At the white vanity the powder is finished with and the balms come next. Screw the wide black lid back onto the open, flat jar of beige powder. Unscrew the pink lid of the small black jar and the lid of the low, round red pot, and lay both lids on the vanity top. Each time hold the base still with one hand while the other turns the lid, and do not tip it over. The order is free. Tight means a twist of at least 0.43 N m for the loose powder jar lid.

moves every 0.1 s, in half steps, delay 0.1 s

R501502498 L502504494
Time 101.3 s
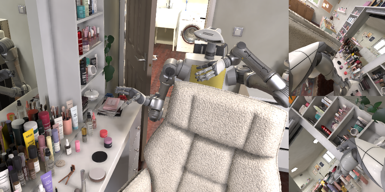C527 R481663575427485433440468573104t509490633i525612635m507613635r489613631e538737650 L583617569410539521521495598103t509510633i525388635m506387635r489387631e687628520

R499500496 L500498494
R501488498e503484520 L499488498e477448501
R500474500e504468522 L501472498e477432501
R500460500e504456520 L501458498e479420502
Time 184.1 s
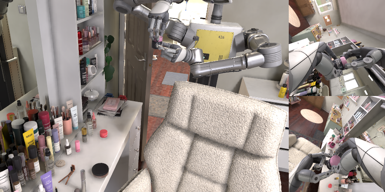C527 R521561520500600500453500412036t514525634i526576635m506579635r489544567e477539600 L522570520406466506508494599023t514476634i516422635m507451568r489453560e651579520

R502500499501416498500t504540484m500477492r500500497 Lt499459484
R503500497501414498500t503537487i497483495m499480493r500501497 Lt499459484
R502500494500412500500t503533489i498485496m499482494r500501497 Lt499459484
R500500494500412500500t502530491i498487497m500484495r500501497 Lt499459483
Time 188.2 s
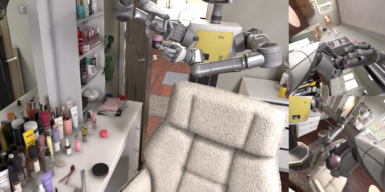C527 R520561521499600501598501483060t512513634i525589635m507589636r489543571e477548591 L522570520406466506509494599023t514476633i518422635m507451568r489453560e651579520

R506500495498606499500 Lt500460484
R506502493498606499500 Lt500460484
R504502493498604499500 Lt500460484
R504502493498604499500e494476557 Lt500460484
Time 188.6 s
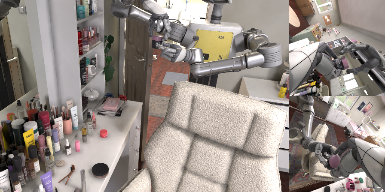C527 R521560521499600501561501421060t512513634i525589635m507589636r489543571e472545606 L522569520406466506509494599023t514476633i518422635m507451568r489453560e651579520

R504500493498606499500e502472536 Lt500460484
R504500493498606501500e509470511 Lt500460484
R502500492498606501500e518468489 Lt500460484
R502500492499598502500e523468478 Lt500460484
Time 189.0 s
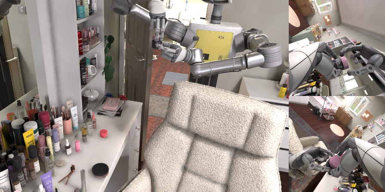C527 R521560520501600501491501400060t512513634i525589635m507589636r489543571e473541607 L522569520406466506509494599023t514476633i518422635m507451568r489453560e651579520

R502500492499588502500e529466473 Lt500460484
R502500492499568502500 Lt501460484
R502500494499546502500 Lt501460484
R501500496501524502500 Lt501460484
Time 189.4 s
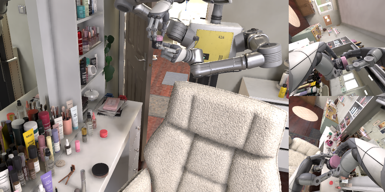C527 R521560519501600500435500424060t512513634i525589635m507589636r489543571e479536598 L522570520406466506509494599023t514476633i518422635m507451568r489453560e651579520

Lt501460484
Lt501460484
R503502497500500500500 Lt501460484
R504502495 Lt501460484
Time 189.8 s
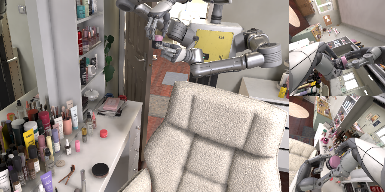C527 R521560520500600500427500431060t512513634i525589635m507589636r489543571e481535595 L522570520406466506509494599023t514476633i518422635m507451568r489453560e651579520

Rt500501500m500499500 Lt501460484
Rt501504500i500496500m500496500 Lt501460484
R505502497t501508500i500493500m500492499 Lt501460484
Rt502510500i500490500m500490499 Lt501460484
Rt502511500i500489500m500489500 Lt501460484
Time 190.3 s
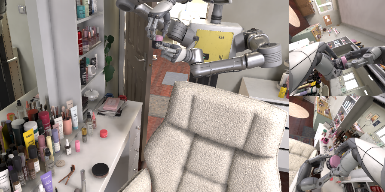C527 R521560520500600500427500431050t513518634i525584635m507584635r489543571e481535595 L522570520406466506509494599023t514476633i518422635m507451568r489453560e651579520

R501500496500496500500t500503500i500499500m500499500 Lt501460484
R501500496500490500500t501517497i499494499m500493498r500501498 Lt501460484
R503502497500478500500t503533490i499487497m499485494r500500497 Lt501460484
R503502497502466501500t504540484i498480494m499479492r500500497 Lt501460484
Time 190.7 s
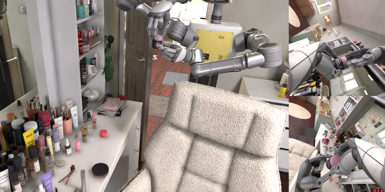C527 R521560520500600500431500428039t514524634i525578635m507580635r489544570e480535596 L522570520406466506509494599023t514475633i518422635m507451568r489453560e651579520

R501502496502450501500t504538485r500500497 Lt502460484
R501500496501436498500t504540484i498478494m500475491r500500497 Lt502460484
R502502499501426498500t504540484r500500497 Lt502460484
R502500499499420498500t504541484i498480495r500500497e468514574 Lt502460484
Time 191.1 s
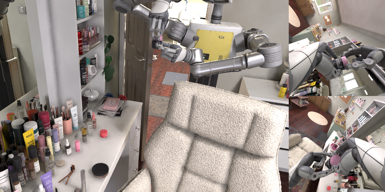C527 R522560520500600501463500407036t514525634i526575635m507578635r489544567e476539602 L522570520406466506509494599023t514475633i518422635m507451568r489453560e651579520

R503500497498416499500t504539485i497483495m499478492r500501497 Lt502460484
R501500496500416500500t503535488i498485496m499482494r500501497 Lt502460484
R501500496501420498500t502531490i498488497m499484495r500501497 Lt502460484
R502500494501422498500t502528492i498489498m499485496 Lt502460484
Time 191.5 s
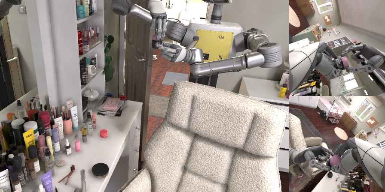C527 R521560521499600500520501402036t514525634i526575635m507578635r489544563e472542609 L522569520406466506509494599023t514475633i518421635m507451568r489453560e651579520

R502500494499430498500t502526493i498490498r500501498 Lt502460484
R501500496501442498500t501524494i499490498m499486496 Lt502460484
R501500496501458498500t501523494i499491498m500487496r500502499 Lt502460484
R504498495500472500500t501523494i499492498m500488496e498490522 Lt502460484
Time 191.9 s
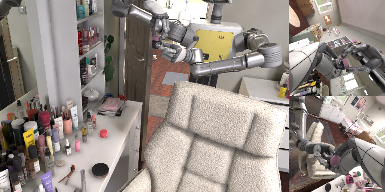C527 R521560521500600500561500421037t514524634i526575635m506578635r489545561e471545607 L522570520406466506509494599023t514475633i518421635m507451568r489453560e651579520

R504498495500486500500t501524494m500487496 Lt502460484
R504496495t502527492i498490497m499486495 Lt502460484
Rt502530491i498488497m499484495 Lt502460484
Rt502531490m500484494 Lt502460484
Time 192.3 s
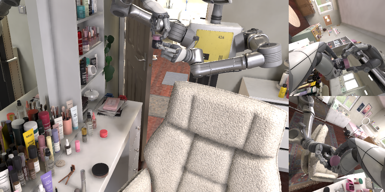C527 R521559521500600500568500427037t514524634i525575635m506578635r489547560e472545606 L522569520406466506509494599023t514475633i518421635m507451568r489453560e651579520

Rt503533489i499487497m500483494 Lt502460484
Rt503534489 Lt503460484
Rt502532490 Lt503460484
Rt501516497i499494499m500492498 Lt503460484
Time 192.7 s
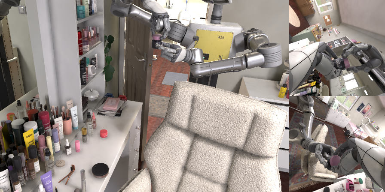C527 R521559521500600500568500427036t514524634i526575635m507578635r489547560e472544606 L522570520406466506509494599023t514475633i518421635m507451568r489453560e651579520

Rt500500499i499500500m500500501 Lt503460484
Rt500499500i499501500m500501500 Lt503460484
Ri500501500 Lt503460484
Rt500501500i500501500m500501499 Lt503460484i505546481
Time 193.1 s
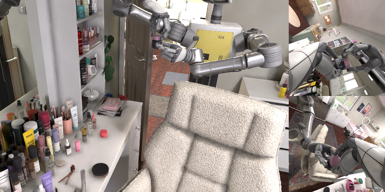C527 R521559521500600500568500427040t514521634i526576635m507579636r489547560e472544606 L522570520406466506509494599023t514475633i518421635m507451568r489453560e651579520

Rt500500499i500502500m500502500 Lt503460484
Rt499496500i500506500m500506500r500499501 Lt503460484
Rt499492500i500510500m500508500r500498505 Lt503460484
Rt499491500i500510500m500508500r500497507 Lt503460484
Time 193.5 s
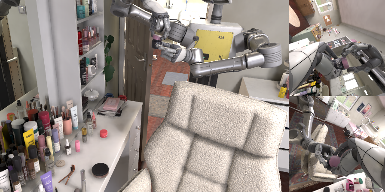C527 R521559521500600500568500427046t513519634i526580635m507583636r489546561e472544606 L522570520406466506509494599023t514475633i517421635m507451568r489453560e651579520

Rt499495500m500504500r500497507 Lt503460484
Rr500499506 Lt503460484
Rr500500504 Lt503460484
R501502496500506500500t500501500 Lt503460484
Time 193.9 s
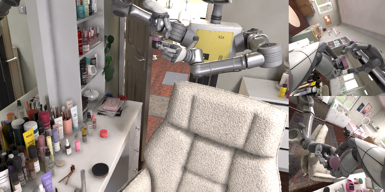C527 R521559521500600500568500427060t512512634i526588635m507589636r489543569e472544606 L522570520406466506509494599023t514475633i517421635m507451568r489453560e651579520

R501506496500516500500 Lt503460484
R503506497500538500500r500500501 Lt503460484
R504504495500562500500 Lt503460484
R504500495500584500500 Lt504460484
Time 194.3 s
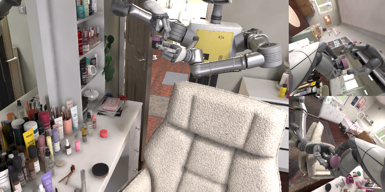C527 R521560521500600500553500415059t512513634i526588635m507589636r489544571e471544608 L522570520406466506509494599023t514475633i517421635m507451568r489453560e651579520

R506500495500598500500 Lt504460484
R504502493500606500500 Lt504460484
R505502491500610500500 Lt504460484
R503502490499604502500e527460479 Lt504460484
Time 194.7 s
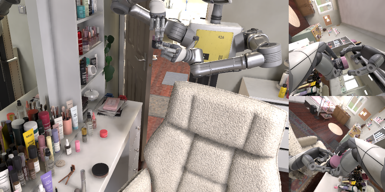C527 R522560521501600500486501401059t512513634i526588635m507589636r489544571e473542608 L522569520406466506509494599023t514475633i517421635m507451568r489453560e651579520

R502500492499592502500 Lt504460484
R502500494499572502500 Lt504460484
R501500496501548502500 Lt504460484
R501502496501526502500 Lt504460484
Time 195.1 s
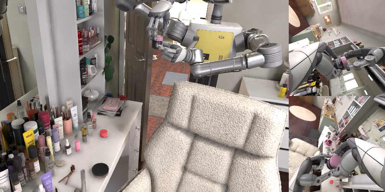C527 R522560520501600499433500426059t512513634i526588635m507589636r489544571e479536598 L522570520406466506509494599023t514475633i517421635m507451568r489453560e651579520

Lt504460484
R502502494502502501500 Lt504460484
Lt504460484
Rm500499500 Lt504460484
